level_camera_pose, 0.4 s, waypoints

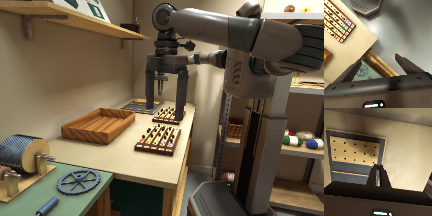R -1 332 1758, 0 100 1, 97 0 -23, 11. L 12 163 574, 0 100 0, 64 0 -77, 128. Base. Camera 1229, 1 26 97, 100 -5 0
R500583690500600501597500477011 L503541393500600500564500423128 B500500500

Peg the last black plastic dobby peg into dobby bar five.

R505581646500600500597500477008
